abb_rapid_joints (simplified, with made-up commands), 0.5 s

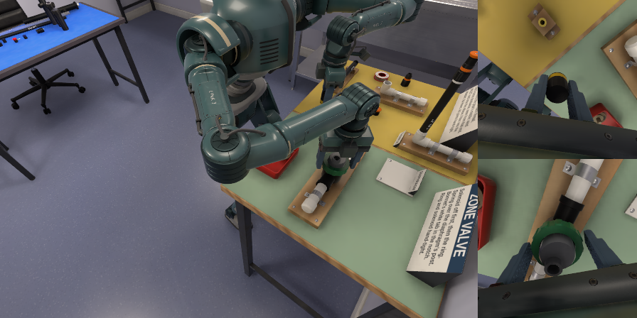R joints 85 41 -87 111 -94 91 121, 419 -145 78, 0 0 -100, 79 62 0, 78. L joints 89 25 -86 131 92 -94 142, 276 50 112, 0 0 -100, 59 -80 0, 29. Torso joints 381. Base. Camera 522 -623 638, -44 45 -77, 76 65 -6
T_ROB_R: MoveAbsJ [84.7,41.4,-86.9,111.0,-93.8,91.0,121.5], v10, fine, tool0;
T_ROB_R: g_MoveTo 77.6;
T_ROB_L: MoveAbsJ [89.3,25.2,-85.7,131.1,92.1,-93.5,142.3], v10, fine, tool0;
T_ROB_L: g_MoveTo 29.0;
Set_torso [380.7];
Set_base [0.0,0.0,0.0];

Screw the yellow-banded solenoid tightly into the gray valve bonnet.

T_ROB_R: MoveAbsJ [86.1,41.4,-88.5,111.0,-93.0,90.2,74.4], v20, fine, tool0;
T_ROB_L: MoveAbsJ [89.3,25.1,-85.7,131.1,92.2,-93.6,142.3], v10, fine, tool0;
T_ROB_L: g_MoveTo 0.0;
